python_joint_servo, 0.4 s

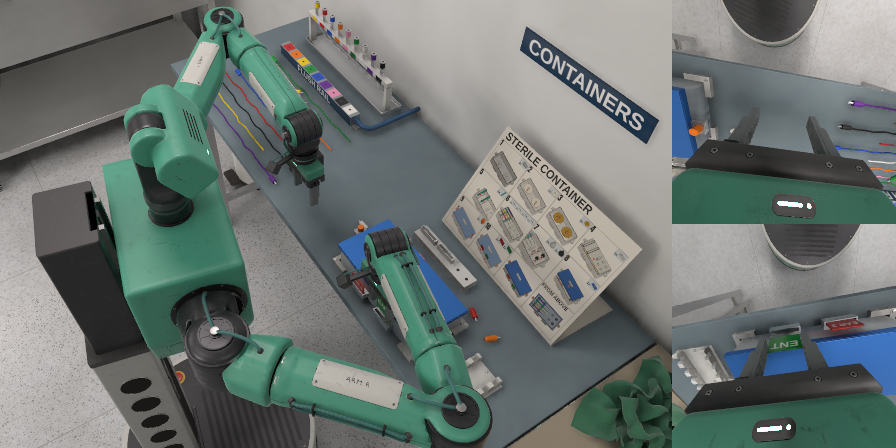R joints 91 41 -94 128 88 -87 75, 429 -131 90, 1 0 -100, -21 98 -1, 49. L joints 103 60 -104 141 -88 84 -89, 372 232 108, 0 0 -100, -21 98 0, 70. Torso joints 603. Base. Camera 83 -794 1274, 21 60 -77, 94 -34 0
right.servo_j([1.592, 0.721, -1.635, 2.239, 1.537, -1.524, 1.306])
right.gripper.move(0.049)
left.servo_j([1.802, 1.055, -1.811, 2.453, -1.530, 1.461, -1.551])
left.gripper.move(0.070)
torso.move(0.603)
base.move(0.000, 0.000, 0.000)

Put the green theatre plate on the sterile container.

right.servo_j([1.563, 0.718, -1.654, 2.236, 1.497, -1.508, 1.317])
right.gripper.move(0.042)
